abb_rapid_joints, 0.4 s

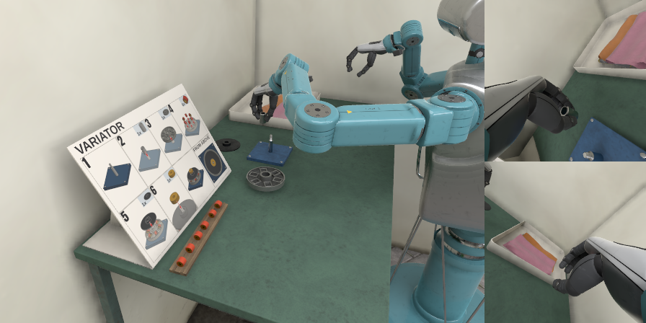R joints 72 30 -26 135 36 -112 42, 534 -170 204, 34 5 -94, 93 15 35, 24, tips 15 27 124, 21 66 125, 4 66 125. L joints 102 52 -76 103 59 -72 49, 643 246 119, 10 -1 -100, -99 7 -10, 14, tips 15 -30 124, 21 -60 125, 5 -59 125. Torso joints 159. Base. Camera -22 1084 565, 58 -64 -50, -74 -67 0
T_ROB_R: MoveAbsJ [72.5,29.8,-25.5,135.5,36.0,-112.3,41.6], vmax, fine, tool0;
T_ROB_R: g_MoveTo 24.4;
T_ROB_R: Set_thumb [14.9,26.9,124.2];
T_ROB_R: Set_index [21.0,66.4,125.0];
T_ROB_R: Set_middle [4.2,66.3,125.1];
T_ROB_L: MoveAbsJ [102.4,52.1,-76.4,102.7,59.0,-71.7,48.6], vmax, fine, tool0;
T_ROB_L: g_MoveTo 14.4;
T_ROB_L: Set_thumb [15.3,-30.2,124.1];
T_ROB_L: Set_index [21.4,-60.4,124.8];
T_ROB_L: Set_middle [4.7,-58.9,125.2];
Set_torso [158.7];
Set_base [0.0,0.0,0.0];

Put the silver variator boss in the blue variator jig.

T_ROB_R: MoveAbsJ [72.2,29.9,-25.6,135.5,35.9,-112.1,41.5], vmax, fine, tool0;
T_ROB_R: Set_thumb [15.1,27.2,124.5];
T_ROB_R: Set_middle [4.3,65.5,125.3];
T_ROB_L: MoveAbsJ [100.1,60.1,-75.2,113.8,58.9,-72.6,51.7], vmax, fine, tool0;
T_ROB_L: g_MoveTo 0.3;
T_ROB_L: Set_thumb [16.1,-39.6,122.0];
T_ROB_L: Set_index [21.0,-55.8,123.5];
T_ROB_L: Set_middle [4.7,-54.4,123.6];
Set_torso [159.7];
Set_base [-0.1,0.0,0.0];
